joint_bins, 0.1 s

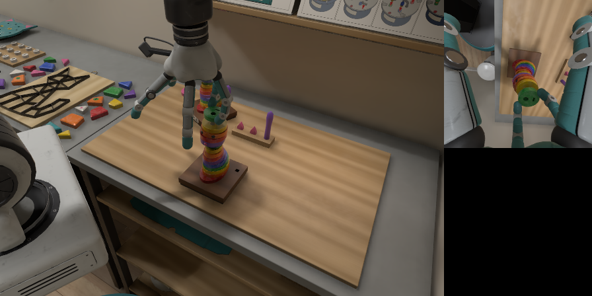R joints -9 -8 130 -1 56 30, 417 52 216, 4 -2 -100, 94 -34 4, 126, tips 0 -119 127, 111 -36 130, 29 37 148, -28 38 148, -109 -36 131. Torso joints 677. Base. Camera 157 -409 570, 44 62 -65, 83 -56 3

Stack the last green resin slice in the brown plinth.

128 129 129 128 126 128 178 128 128 128 128 128 128 128 128 128 128 128 128 128 128 128 128 128 128 128
